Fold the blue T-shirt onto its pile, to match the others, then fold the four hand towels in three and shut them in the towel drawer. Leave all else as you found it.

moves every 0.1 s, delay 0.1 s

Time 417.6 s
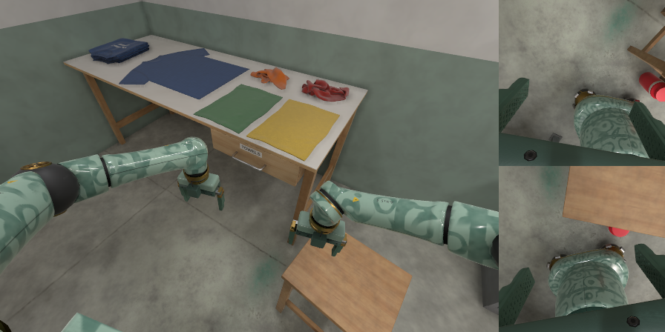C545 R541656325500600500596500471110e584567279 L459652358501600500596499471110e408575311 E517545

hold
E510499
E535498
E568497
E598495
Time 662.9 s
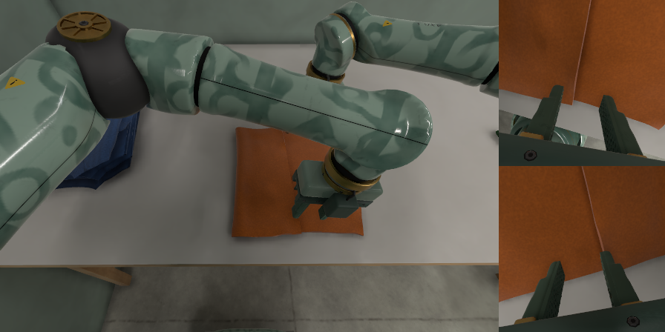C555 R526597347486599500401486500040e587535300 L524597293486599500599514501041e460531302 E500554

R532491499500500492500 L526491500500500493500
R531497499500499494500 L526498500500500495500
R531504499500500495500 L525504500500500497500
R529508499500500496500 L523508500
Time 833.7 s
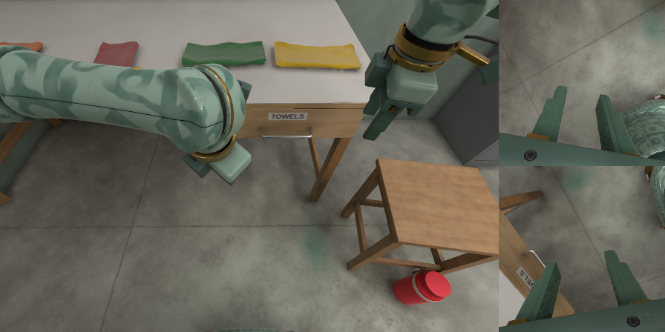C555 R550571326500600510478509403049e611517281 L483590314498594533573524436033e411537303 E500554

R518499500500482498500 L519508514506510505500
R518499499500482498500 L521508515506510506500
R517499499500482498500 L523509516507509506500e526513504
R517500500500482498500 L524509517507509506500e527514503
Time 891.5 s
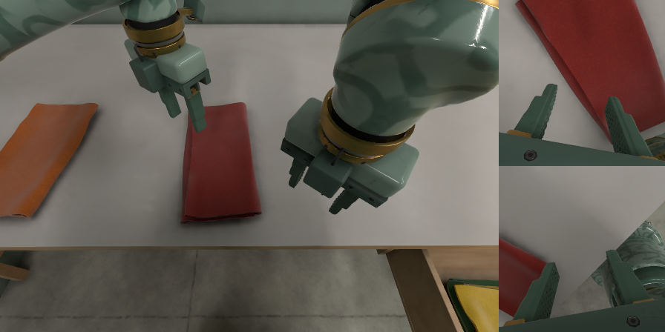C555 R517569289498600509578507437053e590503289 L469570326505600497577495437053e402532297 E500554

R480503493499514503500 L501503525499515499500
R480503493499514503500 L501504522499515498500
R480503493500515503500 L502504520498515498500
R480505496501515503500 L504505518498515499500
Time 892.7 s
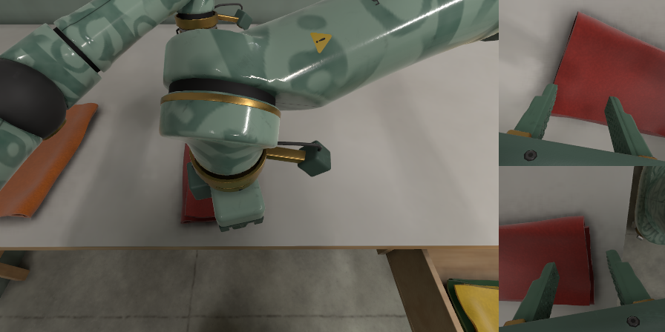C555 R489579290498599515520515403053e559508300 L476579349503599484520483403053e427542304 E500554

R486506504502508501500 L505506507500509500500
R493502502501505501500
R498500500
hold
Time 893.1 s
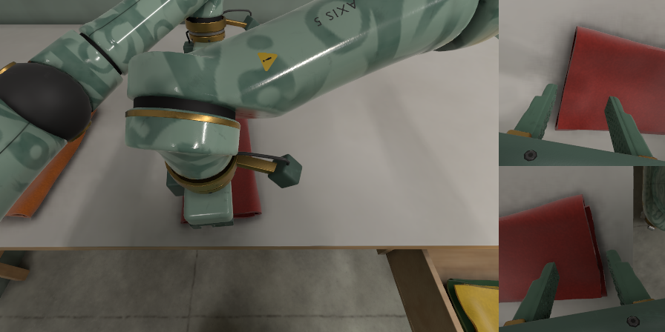C555 R484581292499599516509517402053e552510301 L478582351502598483510483402053e435543304 E500554

hold
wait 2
R500502500 L501502498
R500505501 L501505497
R500508502 L500508496
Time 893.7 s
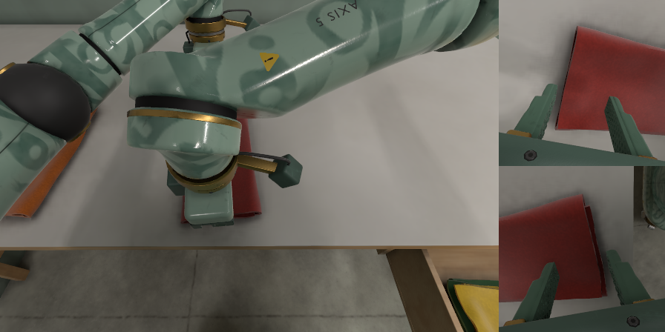C555 R484581292498599517509517402053e552511301 L478582351502599483510483402053e434544304 E500554

R499510502 L500509496
R499511501 L500511497
R500510500 L500511499
R501508500 L500509499
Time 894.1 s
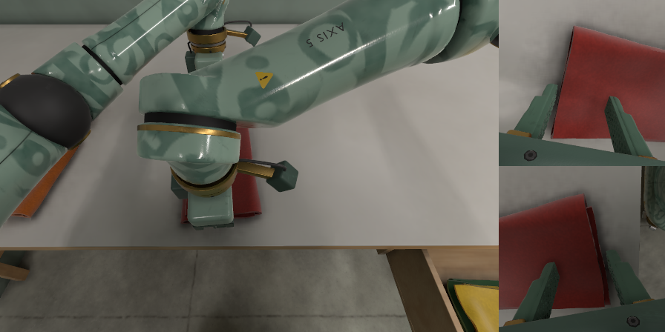C555 R483586293498599517509517402053e552513301 L478586350502599483510483402053e433547303 E500554

R500506499 L500506499
R500503499 L500503499
hold
hold
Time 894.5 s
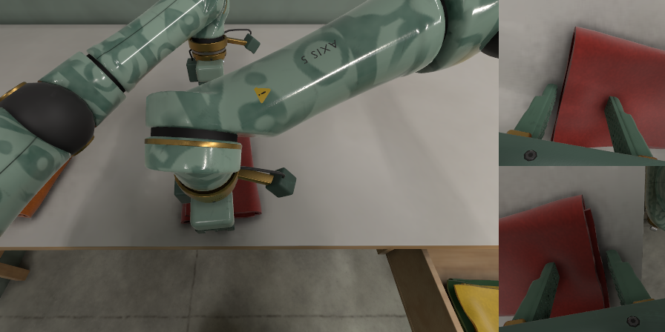C555 R483588293498599517509517402053e551515302 L478589350502599483510483402053e433549303 E500554

R500501500
hold
R500502500
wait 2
R500502500500500500493 L501501499500500500493
hold
R500501500500500500493
R500501500 L500501500500500500493
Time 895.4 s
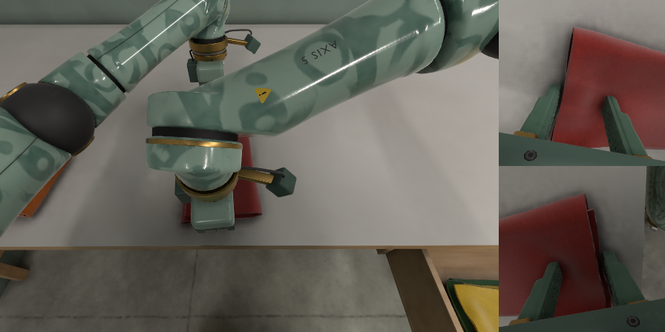C555 R483589294498599517509517402046e551515302 L478589350502599483510483402047e433549303 E500554

R500501499500500500493
L499501500500500500493
R500502499499500500493
L499501500501500500493
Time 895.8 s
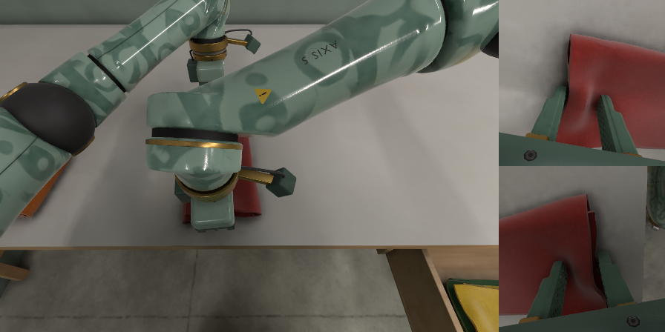C555 R483588294498598518509518402035e551515302 L478589350502598483510482402035e433549303 E500554

R501502499499500499493
L499502500500500501493
R500502498499499500493
L499502501501500500493
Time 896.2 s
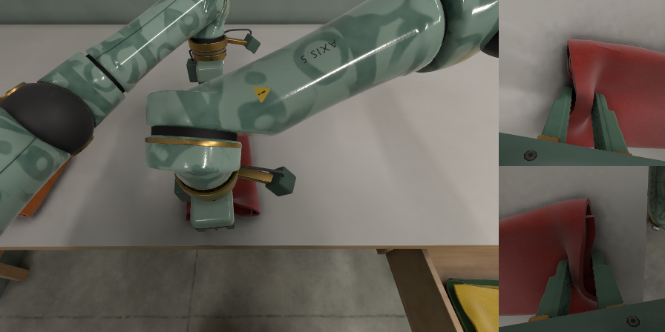C555 R483588294499598517509517402023e551515302 L478589350502598483510482402022e433549303 E500554

R501502498499500500493 L499502501501500500500
L499502501501500500493
hold
R501503497499500499493
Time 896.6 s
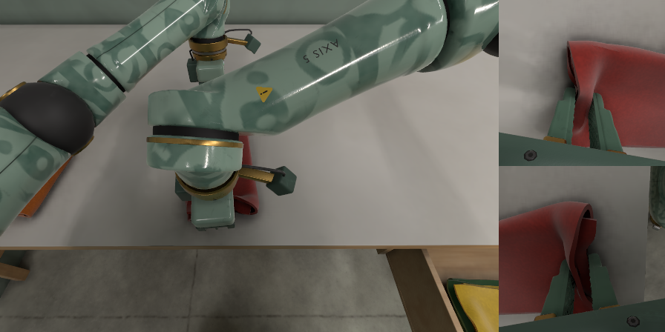C555 R483588295498598518509518402016e552515302 L478589350502598483509483402016e433549303 E500554

hold
R500502498 L499502500501500501494
L499502499
R501503499498499500494 L499502499
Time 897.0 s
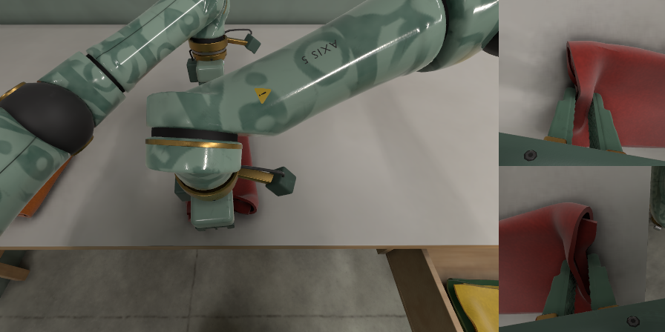C555 R483588295498598518509518402015e551514302 L478589349502599483509483402015e432549303 E500554

hold
R500502499 L500503499
R500502500
hold
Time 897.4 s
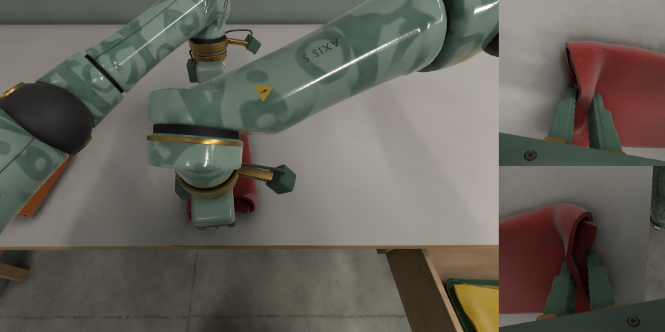C555 R483588295498598518510518402014e552515302 L478589349502599483509483402015e432549303 E500554

hold
R500493500498500499500 L499493499501500500490
R501483500496500499500 L499483498503499500500
R506472499495496499494 L500472496504495501500
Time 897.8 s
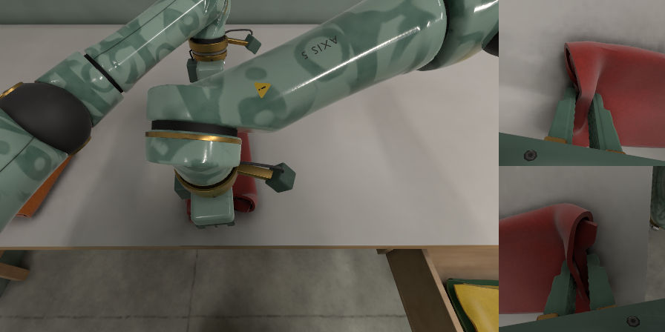C555 R483587295498599517510517402012e552514302 L478588349502599484509484402015e431548303 E500554

R513465498495491499495 L500464494504491501493
R521466497496487499500 L500464492504488501493
R527472497496486499500 L499471490503486500493
R529482497497485499500 L500482488502485500500
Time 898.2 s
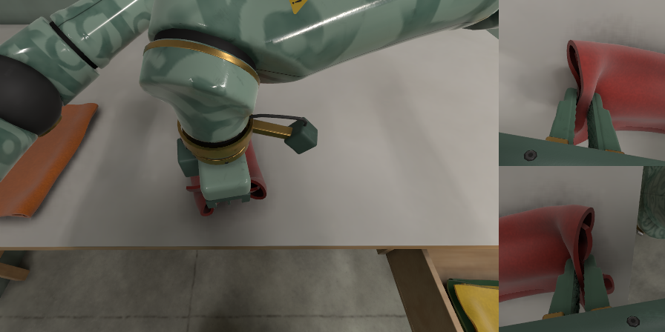C555 R488574295498599510521510403007e560507299 L478575347502600490521490403013e426539304 E500554

R527492498498485498500 L500490487502485500500
R526496498499485498500 L501494486502485500500
R526497498500485498500 L501496485501485500500
R527497498500485498500 L502496484501485500500
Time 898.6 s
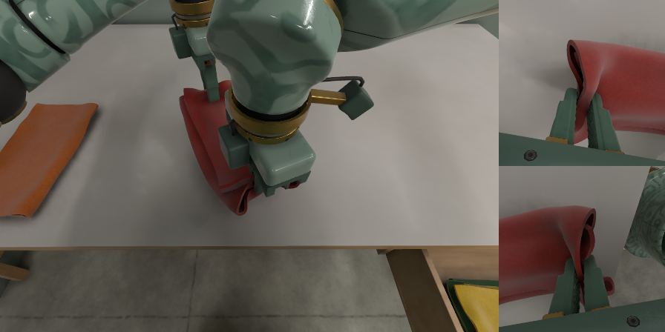C555 R500569294498600507542507410007e573504296 L478570341503600495542494409013e420535303 E500554

R527497498499485498500 L503497483501485500500
R526497498499486498500 L503497482501485499500
R525498498499486498500 L503497481501485499500
R524498499499485498500 L503498481501485500500
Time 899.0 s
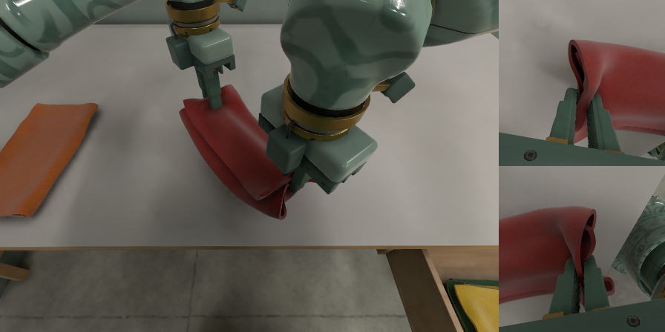C555 R512568293498600506561506421007e584503292 L479568334504600498561496421013e415532302 E500554

R524498499500485498500 L504498481501485500500e494495498
R523499499500485498500 L505498480501485500500
R521499499499485498500 L506499479501485500500
R520499499500485498500 L506499479501485500500
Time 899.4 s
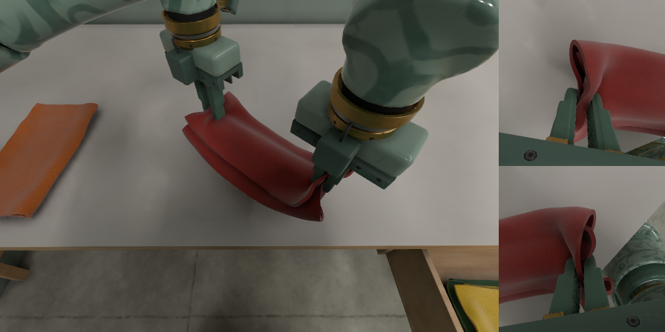C555 R522567293499600506577504437007e594503287 L481568326505600501577497436013e412529300 E500554

R519500499501485499500 L507500478501485500500
R518500500500485499500 L508500477501485500500
R517500500500485498500 L508500476500485500500
R517501500501485498500 L509500474500486500500
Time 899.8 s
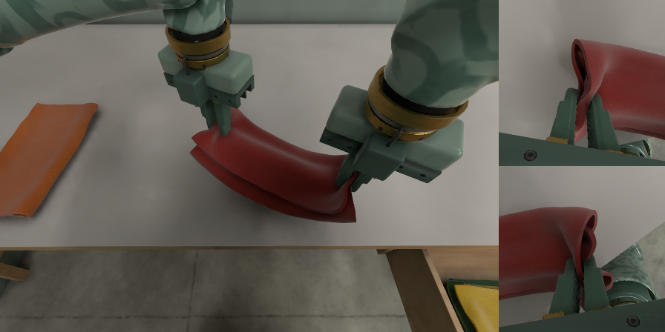C555 R531567293500600505591503458007e603504281 L484568316504600504591499458013e412522300 E500554

R516501500501485499500 L509500473501486500500
R516501500501485499500 L509500473501486500500e508489500
R515500500501485499500 L509500473501485500500
R515500500501485498500 L510501472501485500500
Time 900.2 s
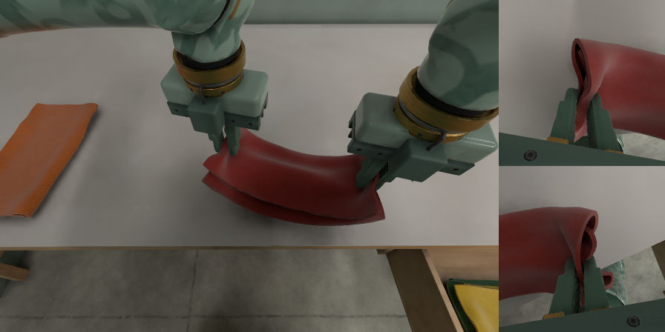C555 R537568293500600507597502476007e608505277 L487568306502600506597499476012e414518299 E500554

R515501499501486498500 L509500473501486500500
R513501499500489499500 L507500478500489500500
R509500500500492499500 L505500485500492500500
R504500500500495499500 L502500493500496500500
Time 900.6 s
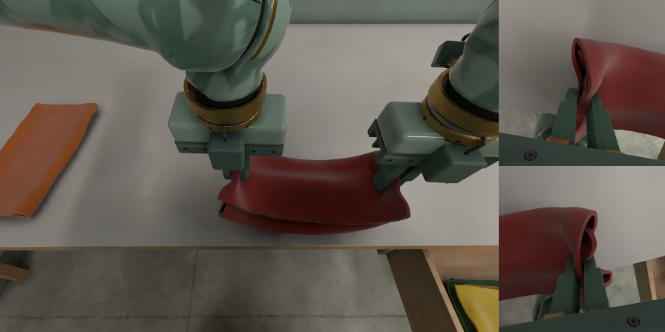C555 R544568293500600508600501496007e613507272 L491569295500600508600500496012e419511299 E500554

hold
R500499499 L500500499
hold
hold
hold
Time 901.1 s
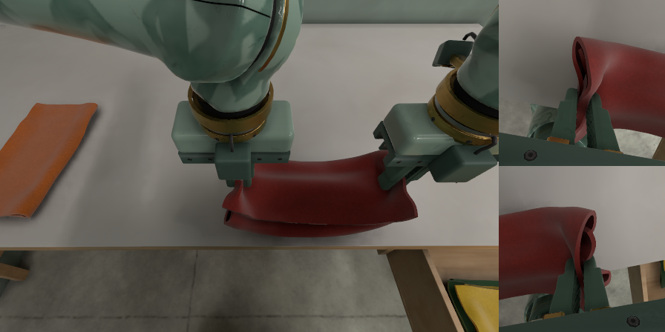C555 R545568293500600508600500500007e614507271 L492569293500600508600500500012e420510298 E500554

hold
B497497500
B489491500
B481484500
B473478500
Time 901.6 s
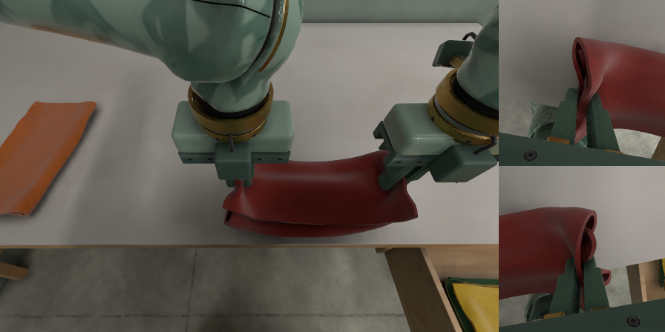C555 R545568293500600508600500500007e615507270 L492569293500600508600500500012e420510298 E500554

B467473500
B463470501
B460467501
B460467500
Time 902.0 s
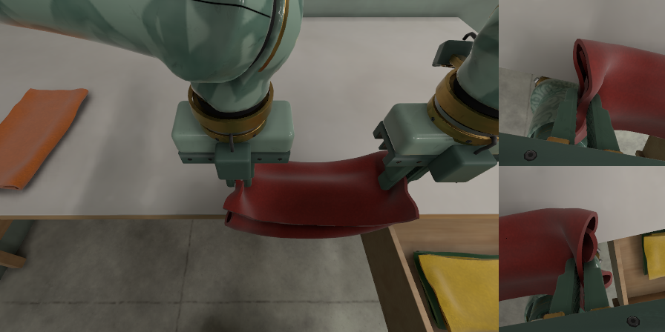C555 R545568293500600508600500500006e614507270 L492569293500600508600500500012e420510298 E500554

B462469500
B466473500
B472478500
B480484500
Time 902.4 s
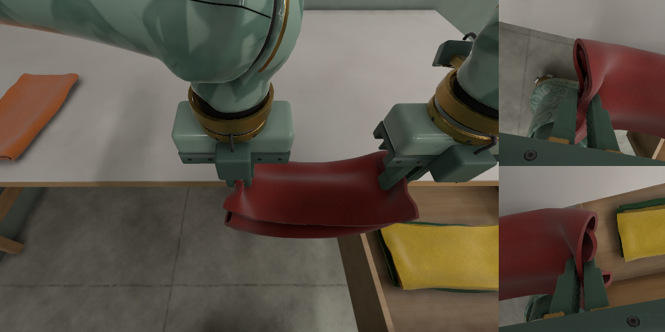C555 R545568293500600508600500500006e614507271 L492569293500600508600500500012e420510299 E500554

B489491500
B497495500
R499500501 B500491500
B500483500
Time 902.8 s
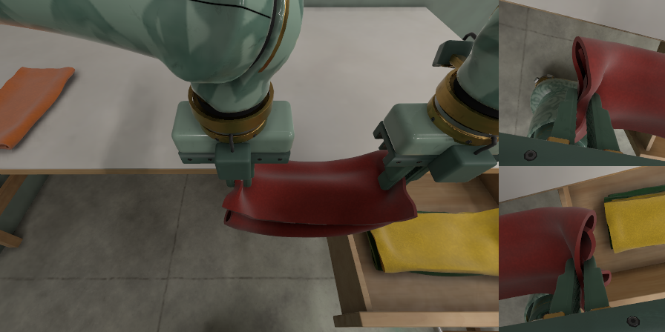C555 R545568293500600508600500500006e614507271 L492569293500600508600500500012e420510299 E500554

B500474500
B500466501
B501459501
B501453501
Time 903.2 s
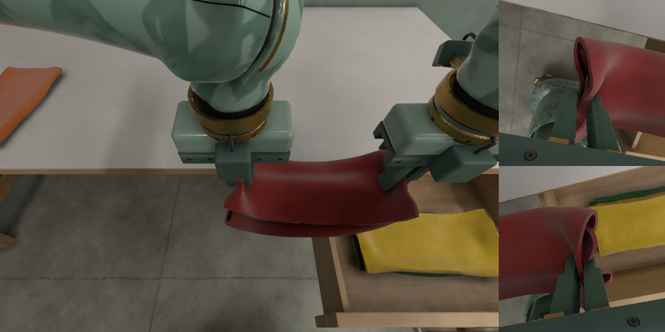C555 R545568293500600508600500500006e614507271 L492569293500600508600500500012e420510299 E500554

B500447501
B500442501
B500440500
B500438500
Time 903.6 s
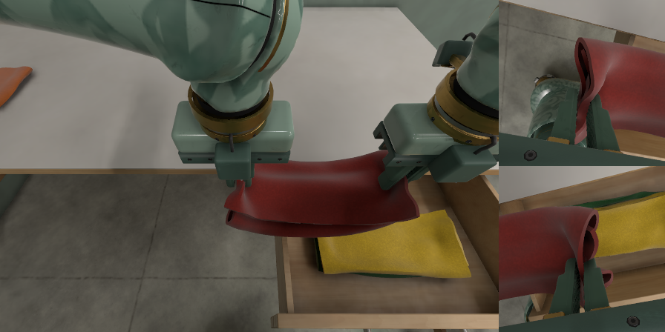C555 R545568293500600508600500500006e614507271 L492569293500600508600500500012e420510299 E500554

B500438501
B500439501
B500443501
B500447501
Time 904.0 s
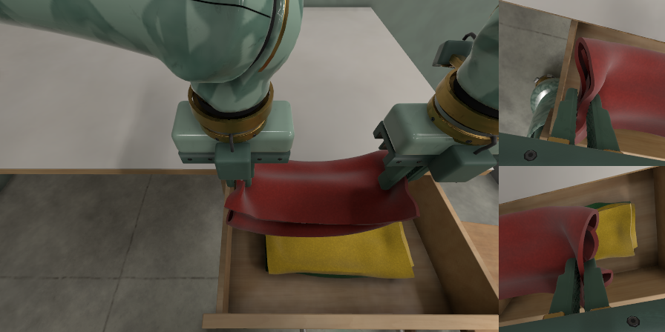C555 R545568293500600508600500500006e614507271 L492569293500600508600500500012e420510299 E500554

B500451500
B500458500
B500466501
B500474500
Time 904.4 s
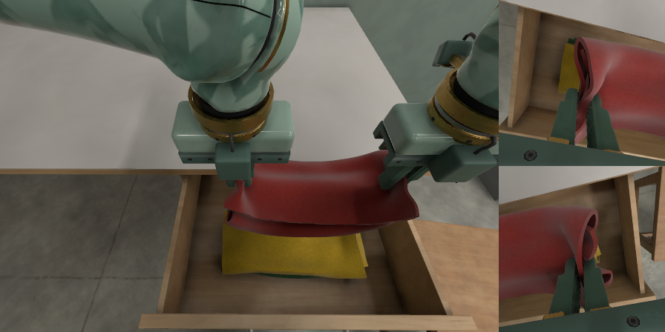C555 R545568293500600508600500500006e614507271 L492569293500600508600500500012e419510298 E500554

B500483500
B500492500
hold
hold
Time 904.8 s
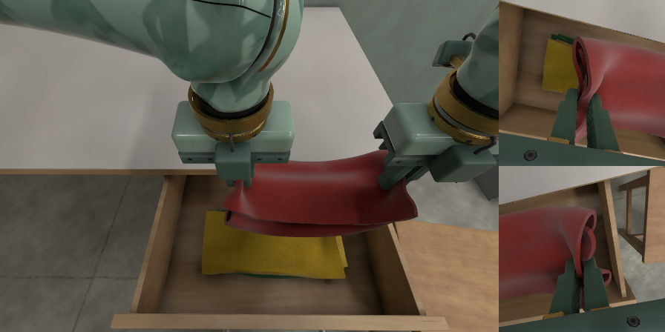C555 R545568293500600508600500500006e614507271 L492569293500600508600500500012e419510298 E500554

hold
hold
R494504497 L494504497
R488509494 L488509495
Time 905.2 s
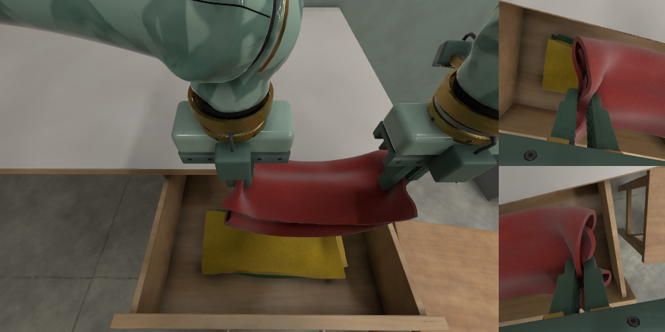C555 R545568293500600508600500500006e614507271 L492569293500600508600500500012e420510298 E500554

R481514491500500500500 L481514493
R478518490 L478517491
R483522491 L482521492
R490525493500500501500 L489525494
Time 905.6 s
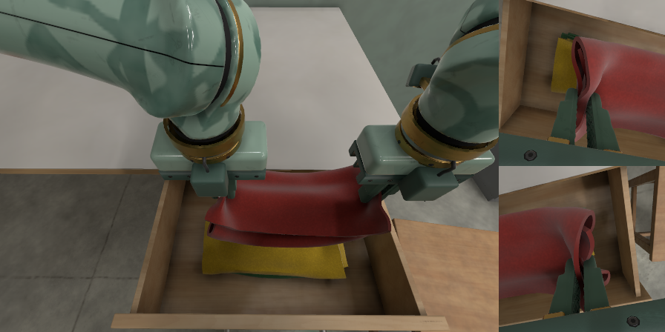C555 R538574290500600508600500500006e608508278 L485575290500600508600500500012e413513298 E500554

R495528495 L494528495e497523504
R496530496 L495531496e498526504
R497532497 L496533497e499527504
R498532497 L498533497e499528504
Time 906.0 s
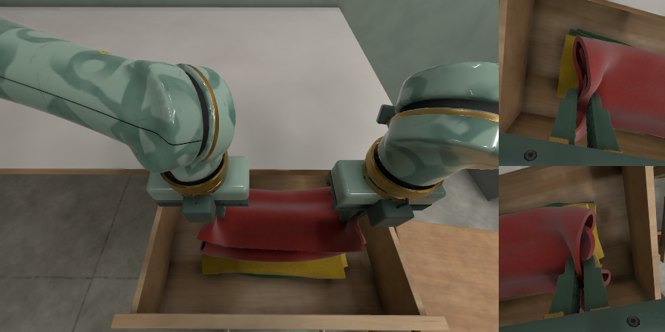C555 R534587288500600508600500500006e604514284 L481587288500600508600500500012e411523299 E500554

R499532498 L499532498e502528502
R500532500 L499532500
R500531502 L499532502
R501530503 L499531504
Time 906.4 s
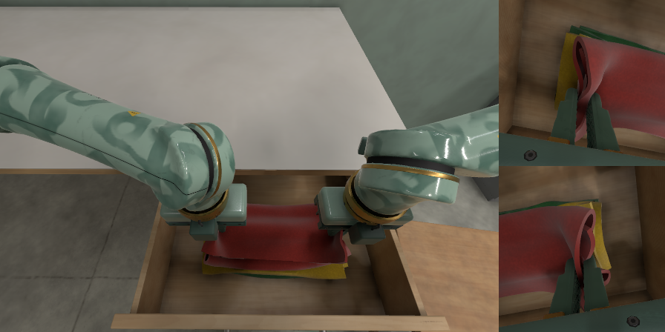C555 R534601288500600508600500500006e602522289 L481601288500600508600500500012e411535300 E500554

R501525503 L499524504
R500517502 L499517503
R500508501 L500509501
hold
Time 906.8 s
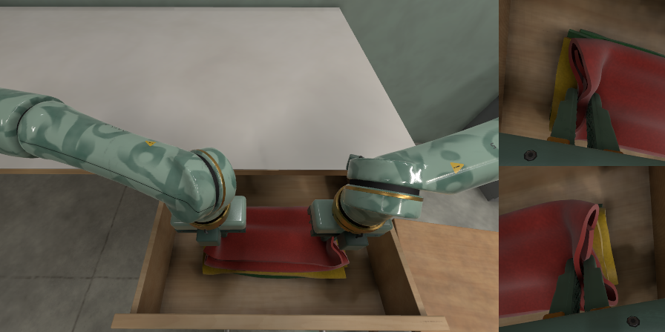C555 R534612289500600508600500500006e600529291 L480612289500600508600500500012e410544300 E500554

hold
hold
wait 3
R501501500
hold
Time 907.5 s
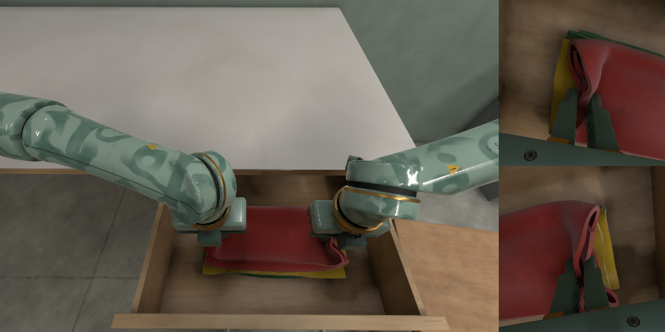C555 R534613289500600508600500500006e600530291 L480613290500600508600500500012e410544300 E500554

hold
L500500500
hold
R500500499500500500540 L500500500500500501540
R500500499500500500540 L500499499500500501540
R500500500500500500534 L500499499500500500536
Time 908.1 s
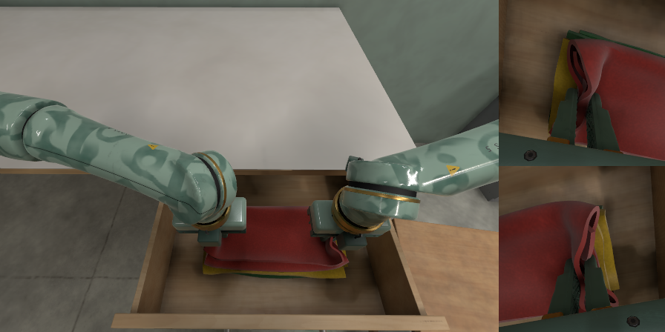C555 R534613289500600508600500500021e601530291 L480613290500600508600500500019e411544300 E500554

R500499500
L500500500
hold
hold
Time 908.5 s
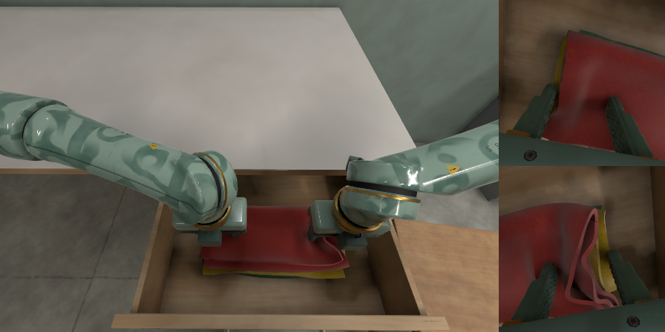C555 R534613289500600508600500500055e601530290 L480613290500600508600500500055e411544300 E500554

hold
R507499499 L492499499
R515497499 L485496499
R515487499 L485487499
R511477500 L489477500
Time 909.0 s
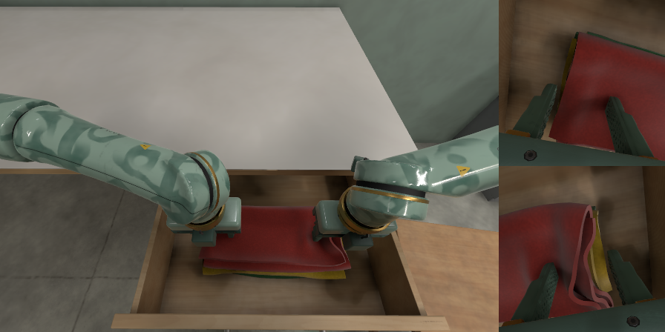C555 R538612289500600508600500500055e606528286 L476612289500600508600500500055e406542298 E500554

R506470500 L494470500e492479498
R502467500500502499500 L498467501
R499467501 L500465501
R497467502500502500500 L500465501
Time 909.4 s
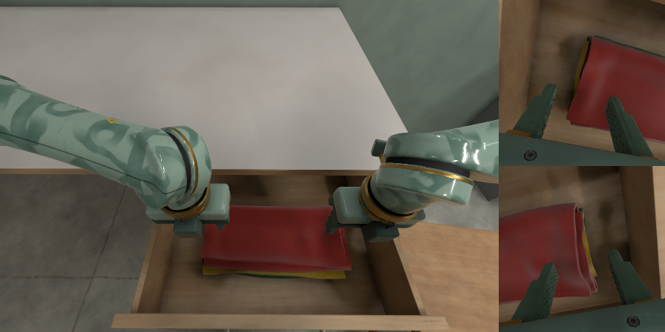C555 R540601289500600508600500499055e609522283 L474601290500600508600500500055e403535298 E500554

R495467502500502500500 L500466501
R494468502500503500500 L500468501500501500500
R494471502500505500500 L500470503500504500500
R493474502500507501500 L499473507499508501500e496487496
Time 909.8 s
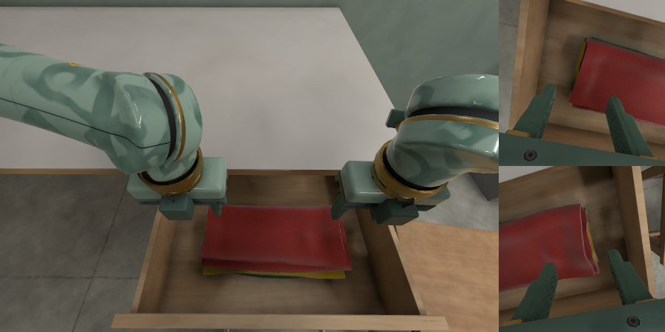C555 R539586290500600508600501495055e608514281 L474586291500600508600500499055e403523296 E500554

R491476502501510501500e493485500 L497475514499511501500e494494496
R489477502501512501500e490483501 L495477520499513501500
R488478502501513501500e488487503 L493478524499515501500
R488480502501513501500 L493479526499515501500
